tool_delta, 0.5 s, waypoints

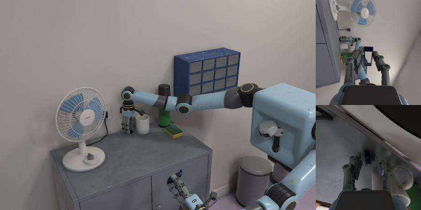R -186 846 1555, -5 100 2, 42 0 91, 39. L 47 727 930, -54 -35 76, 14 -93 -34, 25. Camera 870, -1 41 91, 100 1 0

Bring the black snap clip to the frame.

R501500504500500500461 L500500500500500500476
